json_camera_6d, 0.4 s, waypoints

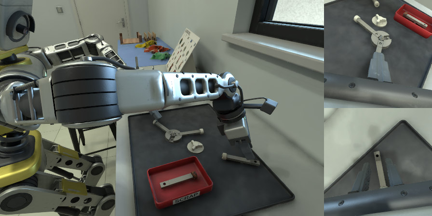R 242 117 460, 50 80 33, -30 52 -80, 32. L -16 32 626, 60 77 -23, -72 39 -57, 0. Base. Camera 414, -4 -84 -53
{"right": {"position": [0.242, 0.117, 0.460], "rotation": [0.811, -0.303, -0.500, -0.301, 0.517, -0.801], "gripper": 0.032}, "left": {"position": [-0.016, 0.032, 0.626], "rotation": [0.349, -0.509, -0.787, -0.718, 0.394, -0.573], "gripper": 0.000}, "base": [0.000, 0.000, 0.000]}

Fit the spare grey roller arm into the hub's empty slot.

{"right": {"position": [0.247, 0.147, 0.481], "rotation": [0.804, -0.309, -0.509, -0.305, 0.520, -0.798], "gripper": 0.032}, "left": {"position": [-0.016, 0.032, 0.626], "rotation": [0.348, -0.509, -0.787, -0.718, 0.394, -0.573], "gripper": 0.000}, "base": [0.000, 0.000, 0.000]}
